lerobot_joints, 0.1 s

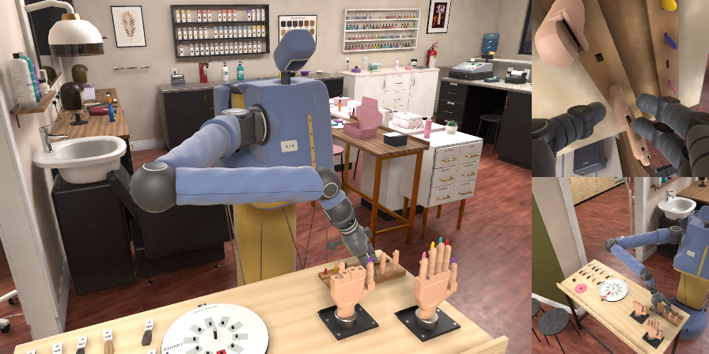R joints 91 49 -96 126 -55 1 20, 618 -55 63, 5 50 -86, -84 48 24, 32, tips 0 -28 176, 15 27 178, -15 26 178. Torso joints 657. Base. Camera 1357 -831 767, -81 45 -36, 50 87 -2
{"j1.pos": 90.7, "j2.pos": 49.1, "j3.pos": -96.2, "j4.pos": 126.4, "j5.pos": -55.3, "j6.pos": 1.0, "j7.pos": 19.6, "grip.pos": 21, "thumb_x.pos": 0.0, "thumb_y.pos": -27.8, "thumb_z.pos": 176.4, "index_x.pos": 15.2, "index_y.pos": 26.8, "index_z.pos": 177.9, "middle_x.pos": -15.2, "middle_y.pos": 26.4, "middle_z.pos": 178.1, "t1.pos": 657.1, "forward.pos": 0.0, "left.pos": 0.0, "turn_left.pos": 0.0}

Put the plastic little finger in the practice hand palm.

{"j1.pos": 90.7, "j2.pos": 49.1, "j3.pos": -96.2, "j4.pos": 126.5, "j5.pos": -55.3, "j6.pos": 1.0, "j7.pos": 19.7, "grip.pos": 13, "thumb_x.pos": 0.0, "thumb_y.pos": -18.8, "thumb_z.pos": 177.4, "index_x.pos": 15.2, "index_y.pos": 20.8, "index_z.pos": 179.9, "middle_x.pos": -15.2, "middle_y.pos": 26.7, "middle_z.pos": 178.0, "t1.pos": 657.2, "forward.pos": 0.0, "left.pos": 0.0, "turn_left.pos": 0.0}
